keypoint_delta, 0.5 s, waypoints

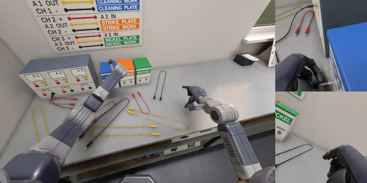R 275 476 422, -15 87 47, 0 -48 88, 72, tips 15 -12 123, 16 105 124, 6 44 74, -10 40 66, -21 39 60. L -210 548 563, -2 88 47, 92 -17 36, 0, tips 17 -35 106, 20 -56 108, 7 -44 65, -10 -42 58, -22 -42 52. Base. Head 0 46. Camera 584, 0 72 70, 100 0 0

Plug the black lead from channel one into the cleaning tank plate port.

R500500500500498505500503497t500500500i500500500m500500501r500500501l500500500 L499499508500500500500500500t505478486i504521484m500499499r500500499l500500500 B500500500 E500500
